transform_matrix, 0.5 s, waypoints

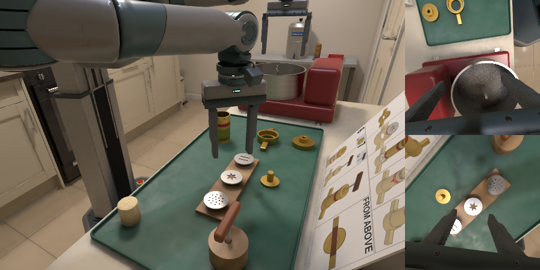R 545 -375 906, 0 0 -100, -93 -37 0, 71. L 674 111 1048, 0 0 -100, -96 27 0, 128. Base. Camera 598 -867 1210, -22 86 -47, 97 22 -4
right matrix: 0.365 -0.931 -0.005 0.545 -0.931 -0.365 0.002 -0.375 -0.004 0.004 -1.000 0.906; gripper: 0.071
left matrix: -0.267 -0.964 -0.003 0.674 -0.964 0.267 0.004 0.111 -0.003 0.004 -1.000 1.048; gripper: 0.128
base: 0.000 0.000 0.000

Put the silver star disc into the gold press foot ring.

right matrix: 0.320 -0.947 0.001 0.546 -0.947 -0.320 -0.003 -0.382 0.003 0.000 -1.000 0.870
left matrix: -0.268 -0.963 -0.002 0.674 -0.963 0.268 0.003 0.111 -0.002 0.002 -1.000 1.047
